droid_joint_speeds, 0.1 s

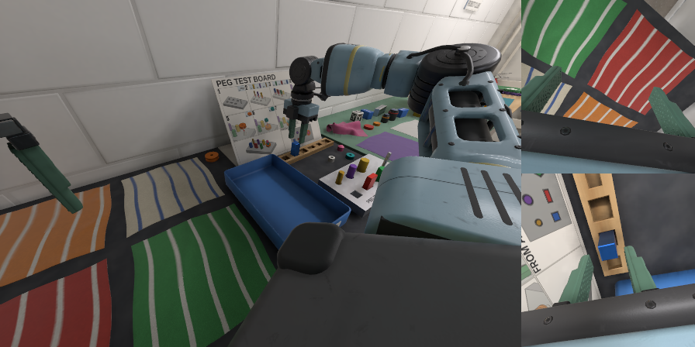R joints 25 111 3 82 111 -86 -77, 435 -623 87, 0 -1 -100, -95 32 -1, 40. L joints 155 11 -83 88 120 -103 82, 432 -2 239, 0 0 -100, 0 100 0, 110. Torso joints 296. Base. Head -54 37. Camera 198 -71 370, 46 -65 -60, -81 -58 0

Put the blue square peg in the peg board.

[-0.05, -0.10, -0.05, 0.05, -0.10, 0.12, 0.03, 0.63, 0.00, 0.00, 0.00, 0.01, 0.00, 0.00, 0.00, 0.00, 0.000, 0.000, 0.000, 0.00, 0.00, 0.00]
